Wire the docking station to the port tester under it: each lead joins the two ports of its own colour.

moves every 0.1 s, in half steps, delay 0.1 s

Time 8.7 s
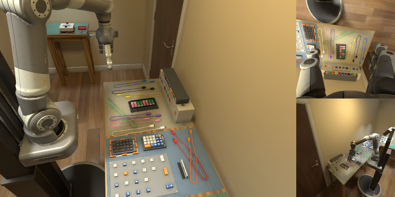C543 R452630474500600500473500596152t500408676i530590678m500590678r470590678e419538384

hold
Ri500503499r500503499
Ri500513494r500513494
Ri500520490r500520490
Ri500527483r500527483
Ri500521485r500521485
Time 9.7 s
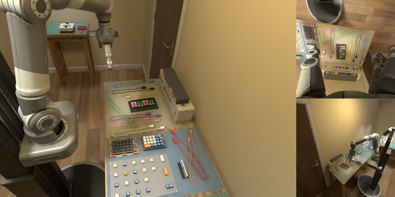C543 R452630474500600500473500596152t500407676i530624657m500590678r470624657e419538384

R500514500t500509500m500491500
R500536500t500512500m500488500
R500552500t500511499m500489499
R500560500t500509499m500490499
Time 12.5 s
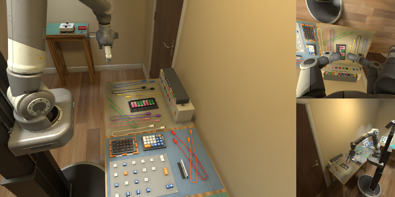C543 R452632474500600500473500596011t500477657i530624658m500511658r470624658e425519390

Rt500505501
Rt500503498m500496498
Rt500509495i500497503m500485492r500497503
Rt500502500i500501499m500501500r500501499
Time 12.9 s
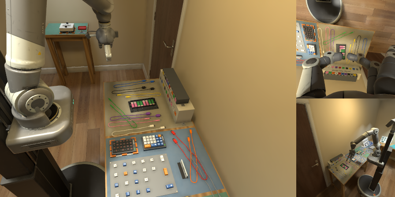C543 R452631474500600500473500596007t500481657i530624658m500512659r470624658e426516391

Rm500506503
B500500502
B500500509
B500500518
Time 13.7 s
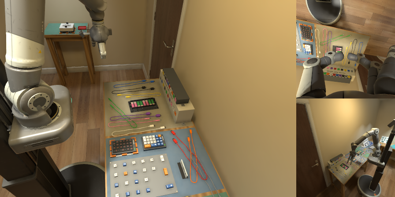C543 R441630479500600500464500593008t500483658i530625657m500515660r470625657e423516393

R497500501 B500500555
B500500561
B500500566
B500500571
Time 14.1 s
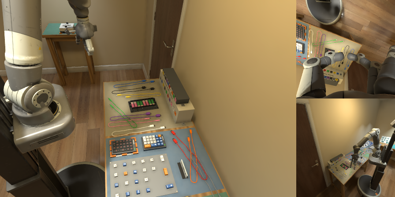C543 R419630486500600500448500585008t500483658i530625657m500515660r470625657e417516398

B500500575
B500500577
B500500579
B500500580
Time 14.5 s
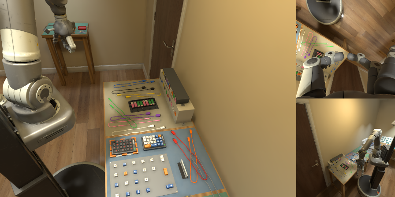C543 R388630489500600500429500571008t500483658i530625657m500515660r470625657e408516403

B500500580
B500500580
B500500578
B500500575
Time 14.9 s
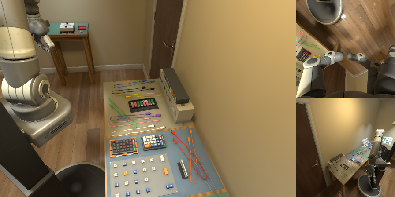C543 R357630485500600500414500551008t500483658i530625657m500515660r470625657e396516406

B500500571
B500500567
B500500562
B500500556
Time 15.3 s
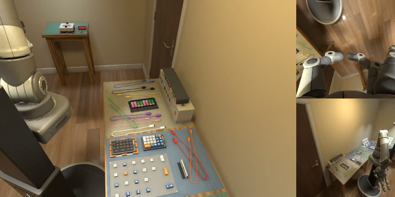C543 R330630474500600500405500531008t500483658i530625657m500515660r470625657e386516406

B500500550
B500500543
B500500535
B500500527
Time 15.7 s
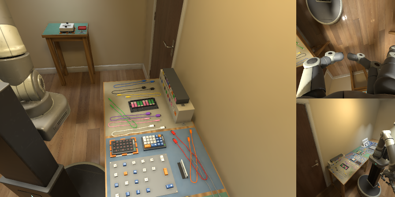C543 R314630464500600500401500517008t500483658i530625657m500515660r470625657e379516404

R502500501 B500500518
B500500510
R503500502 B503500503
B513500500
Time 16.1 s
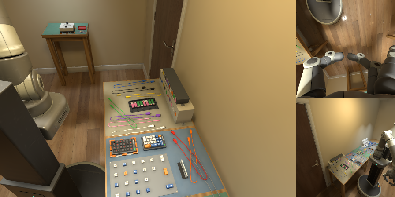C543 R309630460500600500401500512008t500483658i530625657m500515660r470625657e376516403

B527500499
B541500499
B550500500
R501500503 B555500500
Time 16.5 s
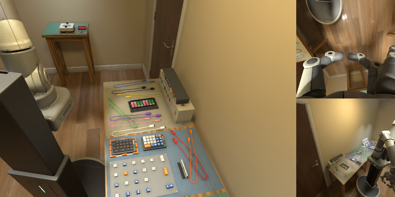C543 R311630474500600500401500512008t500483658i530625657m500515660r470625657e378516414

B555500500
B552500500
B544500500
B531500500
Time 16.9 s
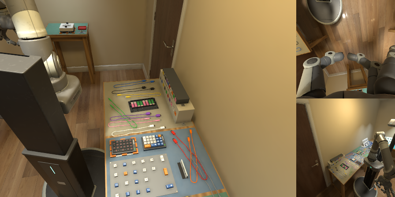C543 R314630498500600500401500512008t500483658i530625657m500515660r470625657e381516438

B517500500
B505500498
B499500492
B499500482
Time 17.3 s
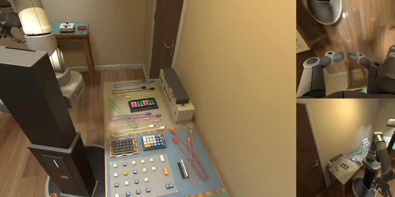C543 R315630504500600500401500513008t500483658i530625657m500515660r470625657e382516447

B500500473
R504500505 B500500464
B500500456
B500500449
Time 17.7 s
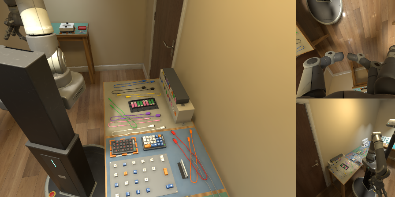C543 R325630512500600500402500522008t500483658i530625657m500515660r470625657e385516448

B500500442
R502500501 B500500436
R503500499 B500500431
B500500427
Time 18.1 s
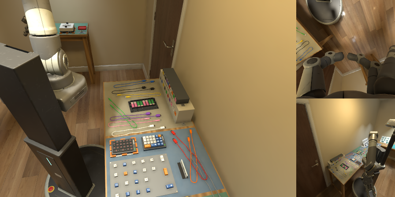C543 R347630523500600500408500539008t500483658i530625657m500515660r470625657e393516449

B500500424
B500500421
B500500420
B500500421
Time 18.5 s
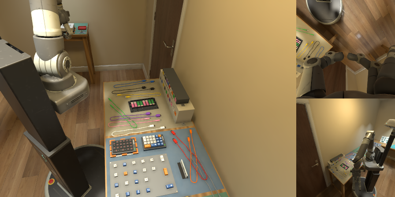C543 R377630531500600500420500560008t500483658i530625657m500515660r470625657e404516449

B500500423
R500500500 B500500425
B500500428
B500500432
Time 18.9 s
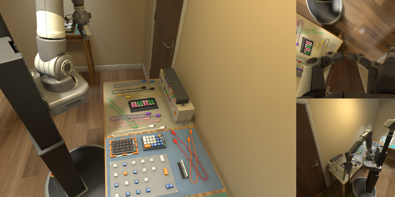C543 R407630532500600500437500577008t500483658i530625657m500515660r470625657e415516446

B500500438
B500500444
B500500451
B500500458
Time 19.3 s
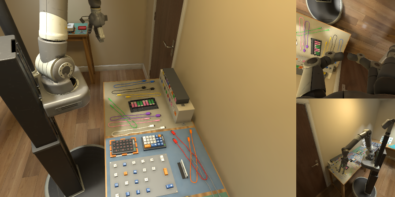C543 R431630528500600500452500588008t500483658i530625657m500515660r470625657e423516441

R498500499 B500500466
R497500501 B500500475
B500500485
R497500501 B500500494
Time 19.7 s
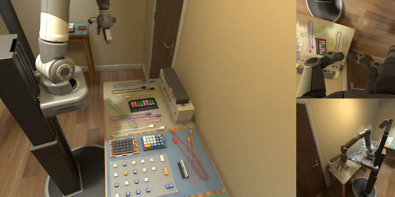C543 R443630524500600500461500592008t500483658i530625657m500515660r470625657e427516438

hold
hold
hold
R513510487
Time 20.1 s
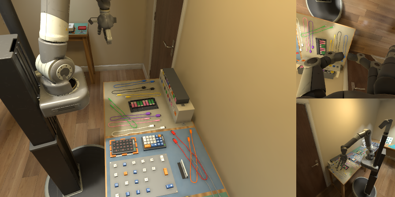C543 R443630524500600500461500592008t500483658i530625657m500515660r470625657e427516438

R527522472
R544536457502500501500
R556546445
R560550439
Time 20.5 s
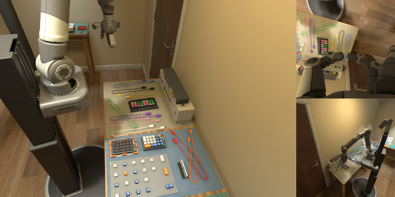C543 R450637517500600501461499592008t500483658i530625657m500515660r470625657e428515436

R564552436502500501500
R564554436
R565554435
R564552436501500498500
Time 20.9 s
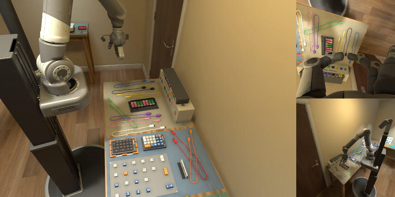C543 R465649503498600501461498592008t500483658i530625657m500515660r470625657e432516434

R564552436503500499500
R562554435
R565554435
R564552436501500498500
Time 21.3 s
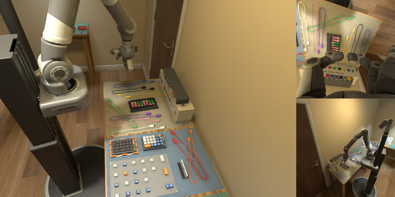C543 R481662487498600503461497592008t500483658i530625657m500515660r470625657e443519433

R562552435
R561552437502500501500
R563554438
R564554436501500498500
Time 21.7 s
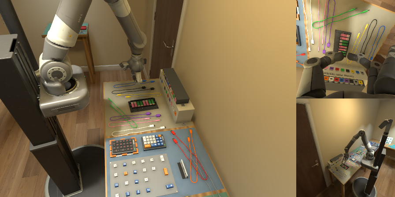C543 R493673475497600504461495592008t500483658i530625657m500515660r470625657e453523432

R564552436501500498500
R564552436
R564554436503500499500
R563552438
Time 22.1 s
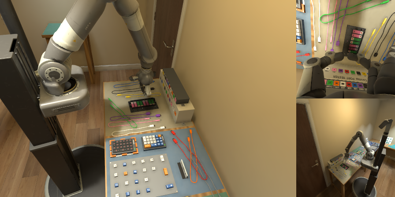C543 R508685461497600505461495592008t500483658i530625657m500515660r470625657e467530428

R561552437
R559550440
R554546444501500498500
R541534457
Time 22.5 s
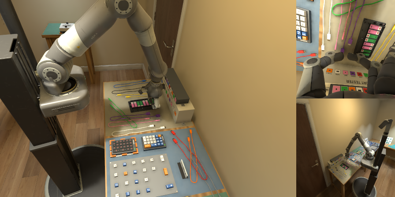C543 R522696448497600506461493592008t500483658i530625657m500515660r470625657e480540420

R527522472
R512510489
R504502498500500500500
R500498500
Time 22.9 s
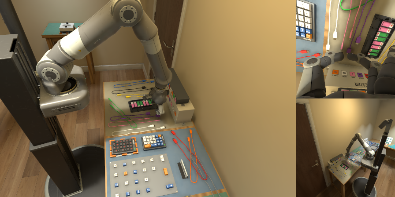C543 R527701443497600506461493592008t500483658i530625657m500515660r470625657e486546416

hold
hold
hold
R500526496
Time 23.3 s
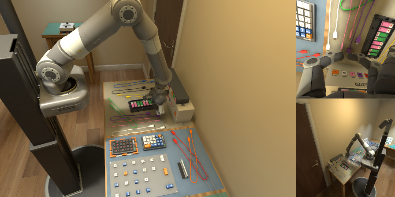C543 R527701443497600506461493592008t500483658i530625657m500515660r470625657e485546415

R503554492
R502576494
R500586496
R499582497
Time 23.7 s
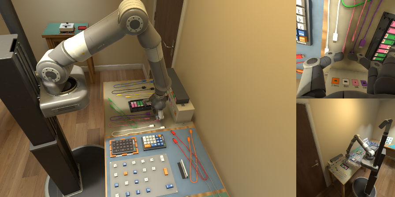C543 R527714442497600506461493592008t500483658i530625657m500515660r470625657e491553416

R500572500
R500548500
R500526500
R497510501
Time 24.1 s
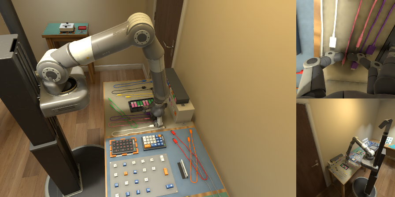C543 R527727441497600506461493592008t500483658i530625657m500515660r470625657e498566418

R499504502
hold
hold
Rt500503501m500496500
Rt500504501m500495500
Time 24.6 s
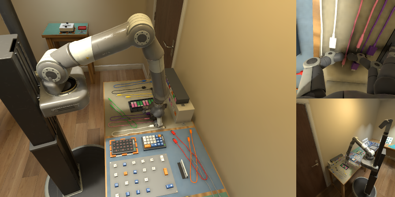C543 R528728441497600506461493592008t500484657i530625657m500515660r470625657e498567419

Rt500504501m500495500
Rt500504501m500495500
R496502502t500502499i500499501m500495497r500499501
R496494502t500505497i500496503m500490494r500496503
